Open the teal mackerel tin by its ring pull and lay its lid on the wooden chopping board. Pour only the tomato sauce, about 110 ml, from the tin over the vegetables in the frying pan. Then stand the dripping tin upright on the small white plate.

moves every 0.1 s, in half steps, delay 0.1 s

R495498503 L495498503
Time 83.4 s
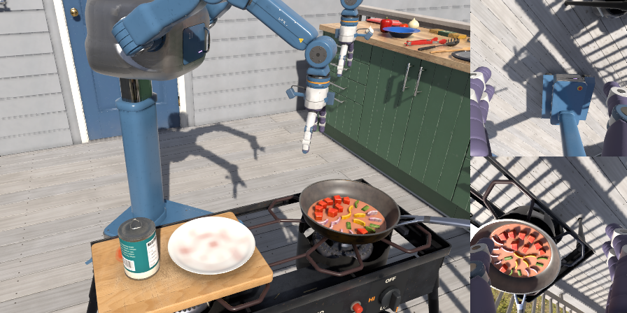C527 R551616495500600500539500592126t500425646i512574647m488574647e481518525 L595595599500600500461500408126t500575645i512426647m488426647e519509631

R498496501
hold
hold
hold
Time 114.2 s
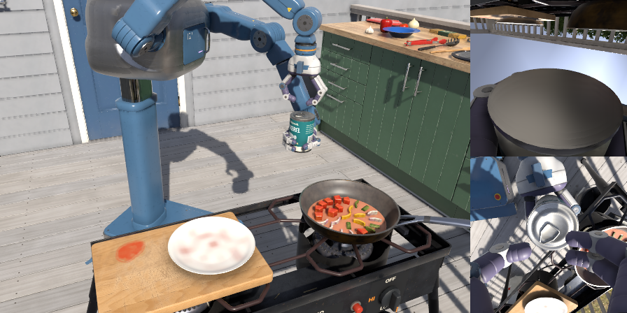C527 R547602525500600500587499450035t500473629i512525630m488526631e475502551 L544632515471499404596500471018t500525642i512490642m488490643e521567604

R495498503500536500500
R495496503500536500500
R495496503502534499500
R493498504502534499500
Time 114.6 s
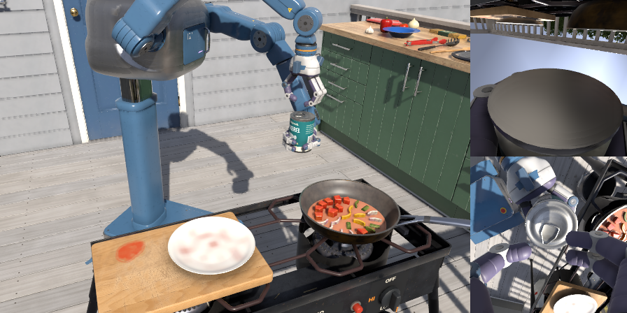C527 R547602524500600500569500428035t500473629i512525630m488526631e475503551 L544632515471499404596500471018t500525642i512490642m488490643e521567604

R493502504500536500500
R496506505500536500500
R496510505500532500500
R495508503499526498500
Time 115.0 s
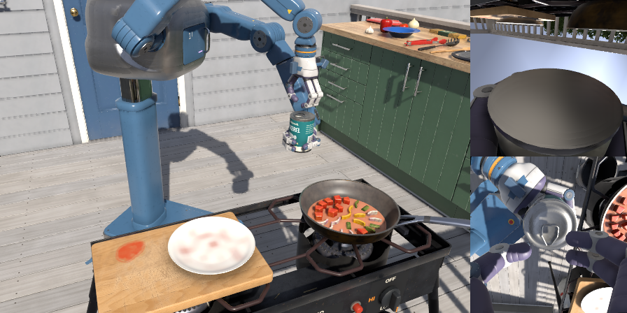C527 R546603524500600500550500414035t500473629i512525630m488526631e475503550 L544632515471499404596500471018t500525642i512490642m488490643e521567604

R495504503499516498500
R495500503500508500500
hold
R496498505
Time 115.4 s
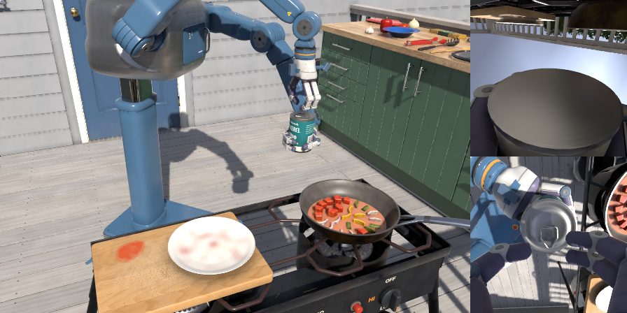C527 R546605524500600500537500407035t500473629i512525630m488526631e476504550 L544632515471499404596500471018t500525642i512490642m488490643e521567604

hold
hold
hold
hold
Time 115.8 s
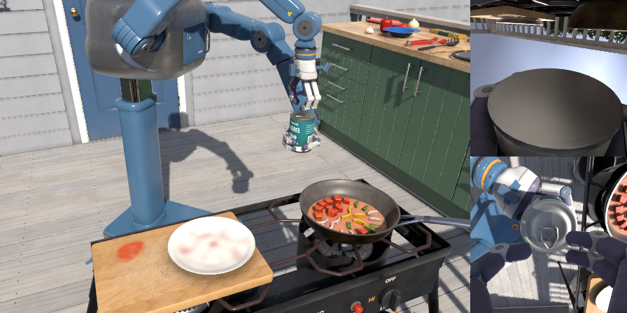C527 R546605524500600500537500407035t500473629i512525630m488526631e476504550 L544632515471499404596500471018t500525642i512490642m488490643e521567604

hold
hold
hold
hold
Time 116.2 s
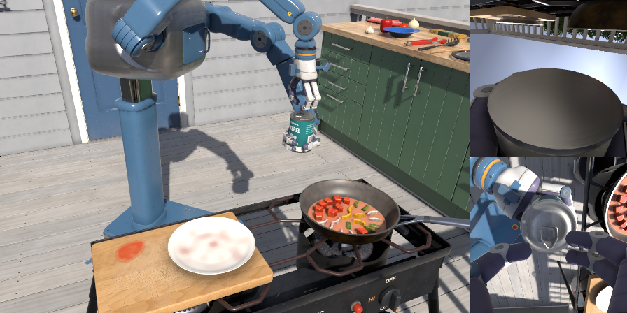C527 R546605524500600500537500407035t500473629i512525630m488526631e476504550 L544632515471499404596500471018t500525642i512490642m488490643e521567604

hold
hold
hold
R498502504
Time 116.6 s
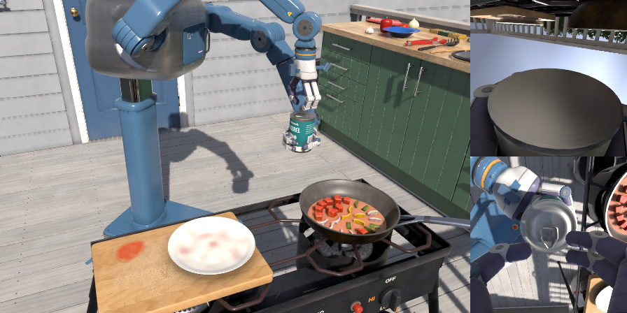C527 R546605524500600500537500407035t500473629i512525630m488526631e476504550 L544632515471499404596500471018t500525642i512490642m488490643e521567604

R499506503
R498508504
R496508505
R496508505
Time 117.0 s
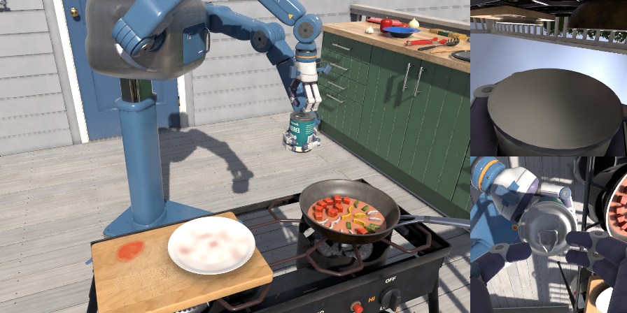C527 R547607524500600500537500407035t500473629i512525630m488526631e477505550 L544632515471499404596500471018t500525642i512490642m488490643e521567604

R496508505 Lt500474490i500514495m500516493
R496508505
R495508503
R495506503 Lm500514495
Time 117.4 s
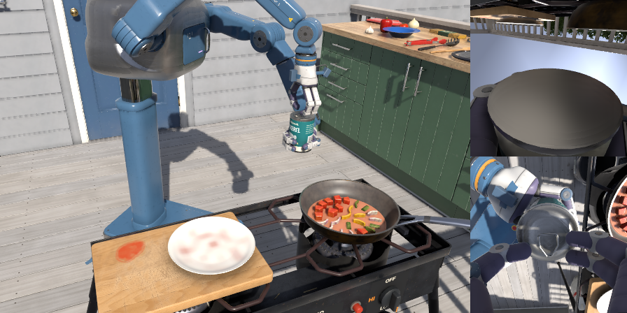C527 R547609524500600500537500407035t500473629i512525630m488526631e478506550 L544632515471499404596500471017t500525642i512490642m488491642e521567604

R496504505
R496504505
R496502505
R495502503
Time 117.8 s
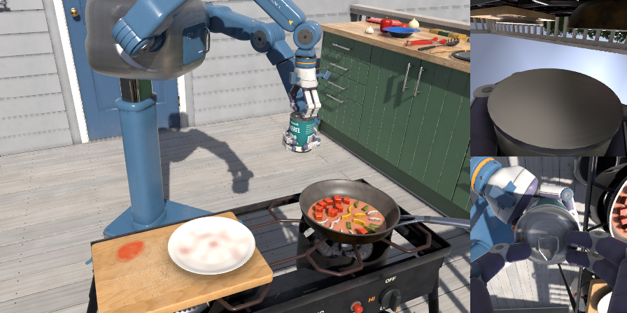C527 R547611524500600500537500407035t500473629i512525630m488526631e478507549 L544632515471499404596500471017t500525642i512490642m488491642e521567604

R495504503
R496504505
R495496503 L492492502500500500500
hold
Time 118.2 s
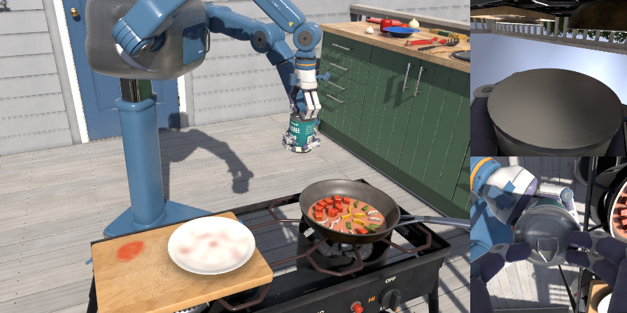C527 R547612524500600500537500407035t500473629i512525630m488526630e479507549 L544633515471499404596500471017t500525642i512490642m488491642e521567604

hold
L490494503
hold
hold
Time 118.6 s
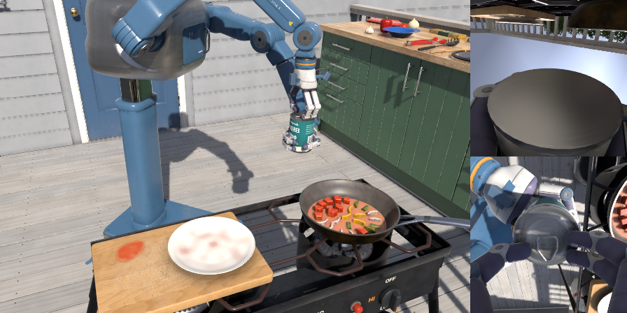C527 R547612524500600500537500407035t500473629i512525630m488526631e479507549 L544632515471499404596500471017t500525642i512490642m488491642e521567604

hold
hold
hold
hold
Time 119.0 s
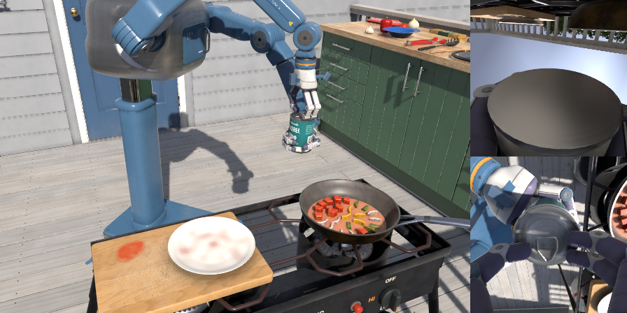C527 R547612524500600500537500407035t500473629i512525630m488526631e479507549 L544633515471499404596500471017t500525642i512490642m488491642e521567604

hold
hold
R494498506t500505500i500495500m500495500
hold
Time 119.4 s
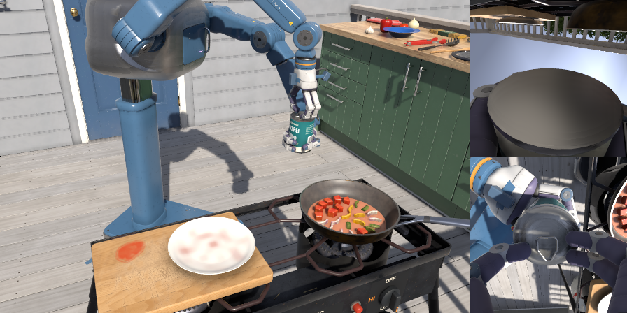C527 R547612524500600500537500407035t500473629i512525630m488526631e479507549 L544633515471499404596500471017t500525642i512490642m488491642e521567604

Ri500495500m500495500
R496496505t500503500i500495500m500495500
Ri500495500m500495500 Lm500513496
Rt500497500i500495500m500495500
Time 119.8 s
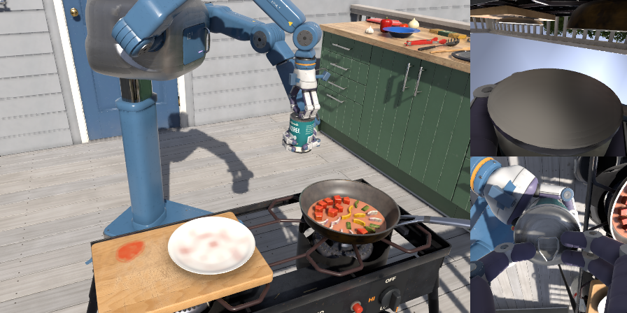C527 R547612524500600500537500407024t500478629i512520630m488520631e479507549 L544633515471499404596500471017t500525642i512490642m488491642e521567604

Ri500495500m500495500
Ri500495500m500495500
Rt500502500i500499500m500499500
Rt500506498i500498498m500498498
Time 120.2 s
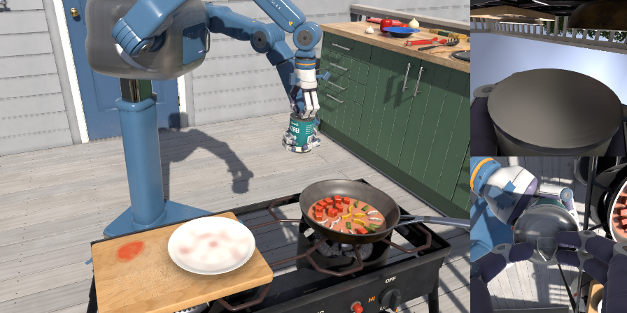C527 R547612524500600500537500407023t500475629i512515631m488515631e479507549 L544633515471499404596500471018t500525642i512490642m488490643e521567604

Rt500512496i500494496m500494496
Rt500515493i500490494m500489494
Rt500514493i500489494m500489494
R496498505t500515492i500486493m500486493
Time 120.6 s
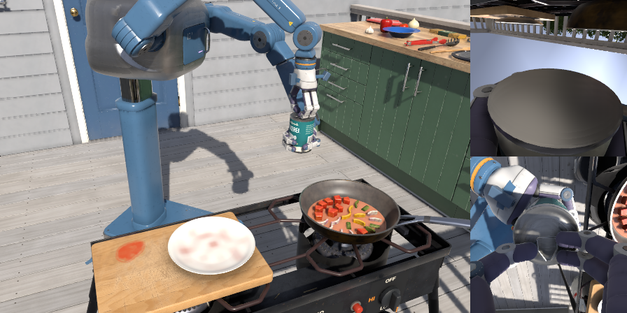C527 R547612524500600500537500407018t500480629i512515630m488516631e479507549 L544633515471499404596500471018t500525642i512490642m488490643e521567604

R496500505
hold
hold
hold
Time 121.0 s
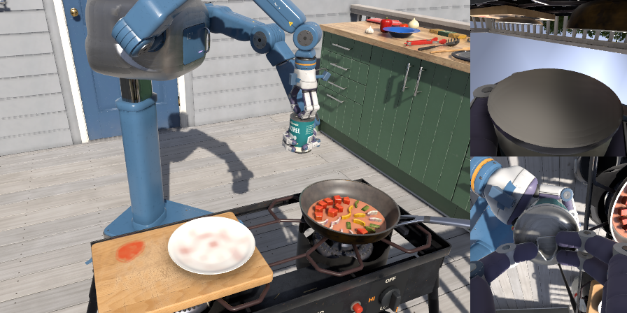C527 R547612524500600500537500407018t500480629i512515631m488516631e479507549 L544633515471499404596500471018t500525642i512490642m488490643e521568604

hold
hold
hold
hold
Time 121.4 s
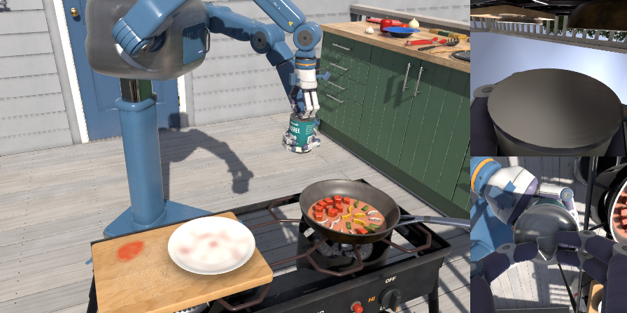C527 R547612524500600500537500407018t500480629i512515631m488516631e479507549 L544633515471498404596500471018t500525642i512490642m488490643e521568604

hold
hold
hold
hold
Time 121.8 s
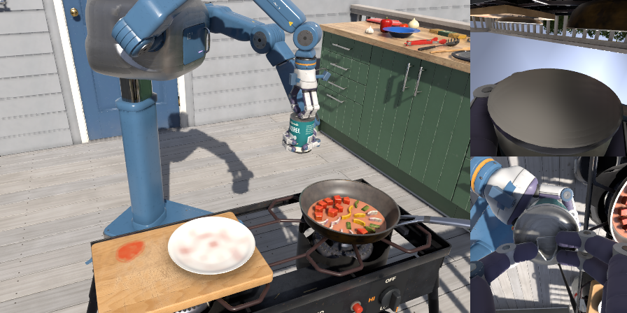C527 R547612524500600500537500407018t500480629i512515631m488516631e479507549 L544633515471498404596500471018t500525642i512490642m488490643e521568604

hold
hold
R495498503501500497500
R495496503501502495500
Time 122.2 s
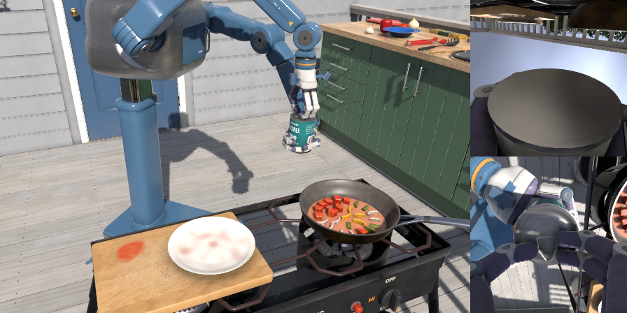C527 R547612524500600500537500407018t500480629i512515631m488516631e479507549 L544633515471498404596500471018t500525642i512490642m488490643e521568604

R493494504503500493500
R494492506504498491500
R493490504504500488500
R493490504504500488500
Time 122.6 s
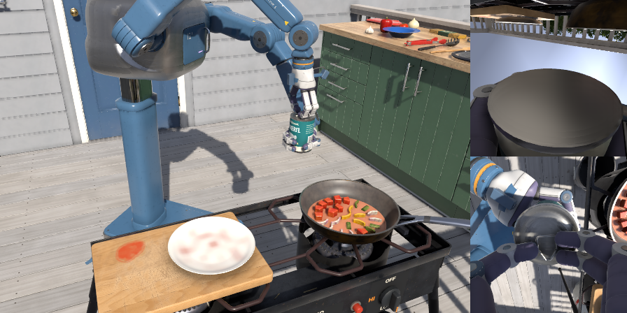C527 R547611524506600502536500407004t500487625i512508628m488509628e477505549 L544632515471499404596500471018t500525642i512490642m488490643e521567604

R495492503505498485500t500506499i500494499m500493499
R495492503507498484500t500496507i500502506m500502506
Rt500497507i500502506m500502506
Rt500499505i500501504m500501504
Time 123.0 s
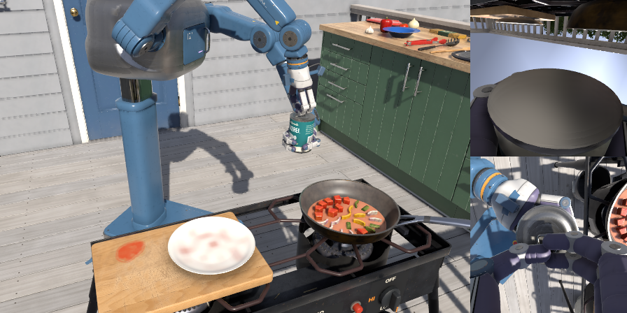C527 R547610524516599506537500407000t500492626i512503628m488503628e474501547 L544633515471499404596500471018t500525642i512490642m488490643e521567604

R495498503t500503503 L493494504500500500500
Rt500504501
Rt500505497i500496498m500496498
Rt500510493i500491495m500491495 L490492503
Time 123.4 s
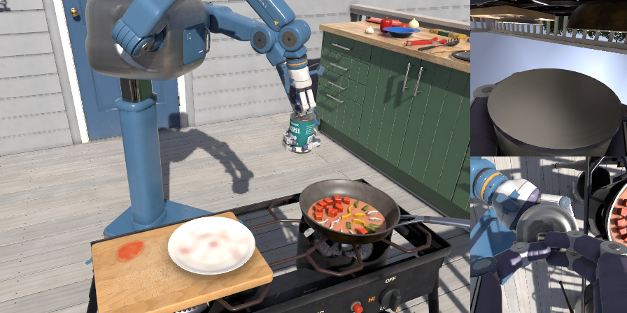C527 R547610524516599506537500407000t500493630i512504630m488504631e473501547 L545633515471499404596500471018t500525642i512490642m488490643e521568604

Rt500512490i500489493m500489493
Rt500507495i500494496m500494496
Rt500501500i500499500m500499500
Rt500498501i500502501m500502501
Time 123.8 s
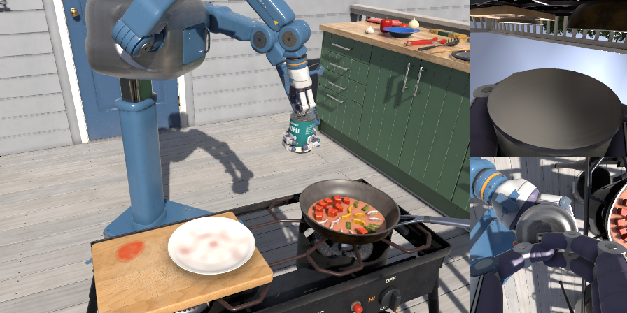C527 R547610524516599506537500407000t500496627i512501629m488501629e473501547 L544633515471499404596500471018t500525642i512490642m488490643e521567604

Rt500497501i500503501m500503501
Rt500494501i500507501m500507501
Rt500486502i500515501m500515501
Rt500482502i500518501m500518501
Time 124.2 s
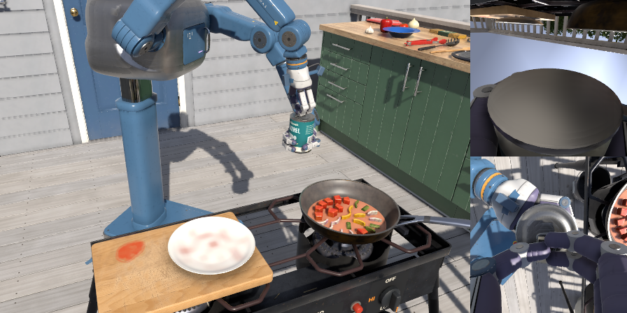C527 R547610524516599506537500407000t500493629i512504630m488504630e473501547 L544633515471499404596500471018t500525642i512490642m488490643e521567604

Rt500484501i500517500m500517500
Rt500491501
hold
Rt500499500i500502500m500502500
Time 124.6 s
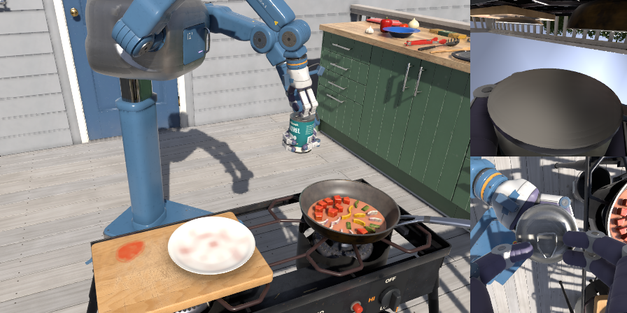C527 R547610524516599506537500407031t500474631i512523630m488523631e473501547 L544633515471499404596500471018t500525642i512490642m488490643e521567604

Rt500500499
hold
hold
hold
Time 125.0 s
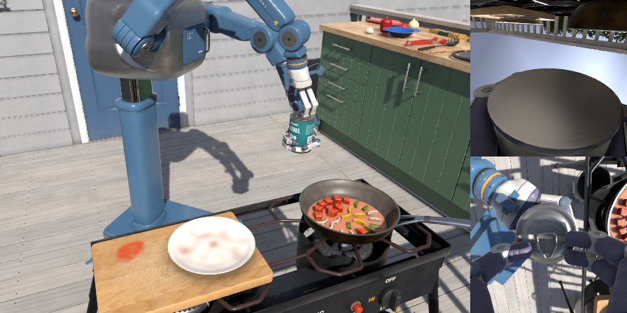C527 R547610524516599506537500407033t500474630i512524630m488524631e473501547 L544633515471499404596500471018t500525642i512490642m488490643e521567604

R496498505500500500500
R496498505497500507500
R497498507494500513500
R499500505493500516500
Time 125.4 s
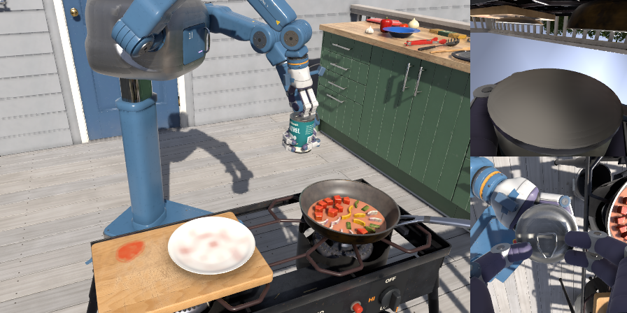C527 R547610524512599505537500407033t500474630i512524630m488524631e474502547 L544633515471499404596500471018t500525642i512490642m488490643e521567604

R499500505493500516500
R496500505495500515500
R496498505496498509500
R496500505
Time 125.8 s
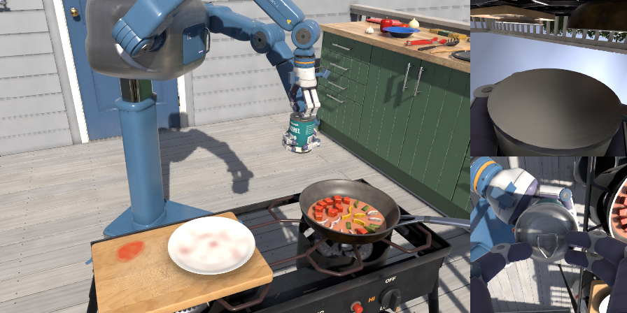C527 R547610524502600500536500407033t500474630i512524630m488524631e477506549 L544633515471499404596500471018t500525642i512490642m488490643e521567604

R496504505
hold
hold
hold
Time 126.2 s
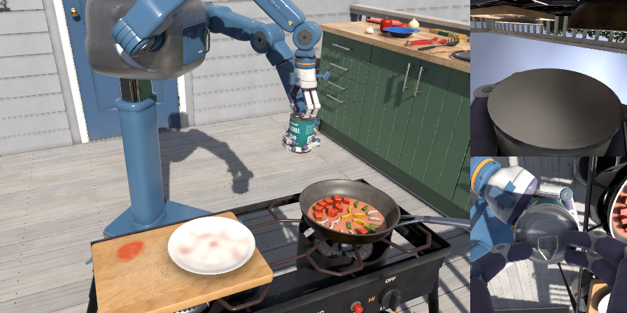C527 R547611524500600499537499407033t500474630i512524630m488524631e478507549 L544633515471499404596500471018t500525642i512490642m488490643e521567604

hold
hold
R495498503
hold
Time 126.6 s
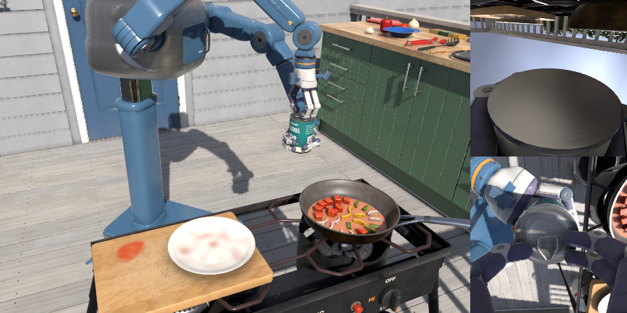C527 R547611524500600500537499407033t500474630i512524630m488524631e478507549 L544633515471499404596500471018t500525642i512490642m488490643e521567604

R496500505
R496500505
R496500505 Lt500473489i500513496m500513496
Rt500502500i500499500m500499500
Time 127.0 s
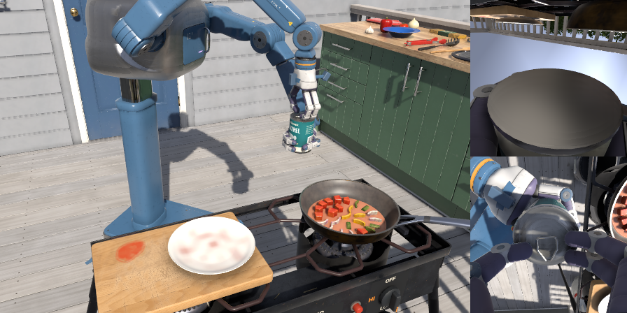C527 R547612524500600500537499407033t500474630i512524630m488524631e479507549 L544633515471499404596500471018t500525642i512490642m488490643e521567604

Rt500506500i500495500m500495500
R493498504
R493500504i500495500m500495500
R496500505t500502500i500495500m500495500
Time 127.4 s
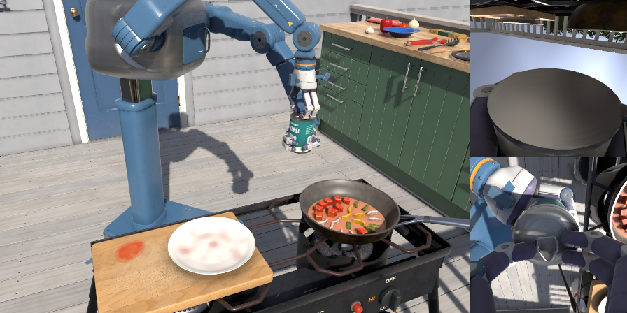C527 R547612524500600500537499407025t500478630i512521630m488521631e479507549 L544633515471499404596500471018t500525642i512490642m488490643e521567604

Rt500502500i500495500m500495500
Rt500497500i500495500m500495500
R496500505500500500500i500495500m500495500
Ri500495500m500495500
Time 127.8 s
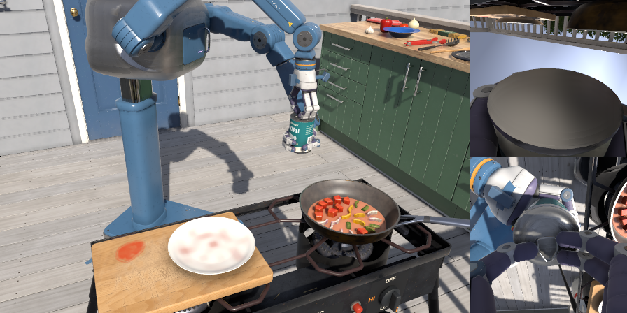C527 R547612524500600500537499407019t500479629i512515630m488516630e479507549 L544633515471498404596500471018t500524642i512490642m488490643e521568604

Ri500495500m500500501
Rt500505499i500497499m500498499
Rt500514494i500492495m500492496
Rt500520489i500487491m500487492
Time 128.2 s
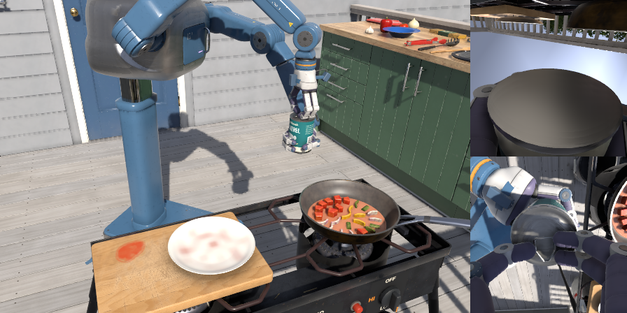C527 R547612524500600499537499407018t500477629i512513631m488514630e479507549 L544633515471498404596500471018t500524642i512490642m488490643e521568604

Rt500521488i500484490m500484491
Rt500521487i500482489m500482490
hold
hold
